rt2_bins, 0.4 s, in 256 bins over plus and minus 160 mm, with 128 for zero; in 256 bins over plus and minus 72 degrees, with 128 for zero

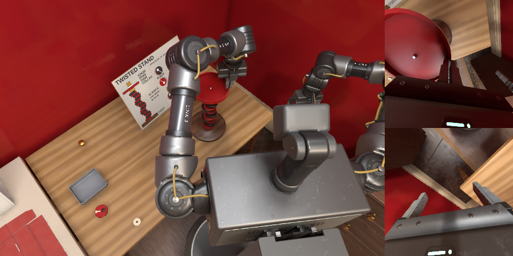R 505 -329 187, 0 0 -100, 0 100 0, 110. L 573 5 324, 0 0 -100, -1 -100 0, 4. Base. Camera -145 237 1210, 51 -5 -86, -11 -99 -1

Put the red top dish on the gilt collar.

0 128 128 128 128 128 128 0 129 128 128 128 128 128 254 128 128 128
